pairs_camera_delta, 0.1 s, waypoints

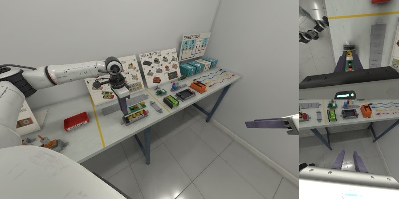R 423 97 401, -12 27 96, 98 -14 16, 36. L -146 62 571, 0 77 64, -59 -52 62, 23. Base. Head 27 40. Camera 515, 0 -77 -64

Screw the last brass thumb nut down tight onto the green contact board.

R: rotation rx=+0.0 ry=-0.6 rz=+0.0 | L: position x=+0 y=+0 z=+0 rotation rx=+0.0 ry=-0.4 rz=-0.3 grip=+10 | base forward=-1 left=+0 turn_left=+0.0 | head pan=-0.1 tilt=+0.0
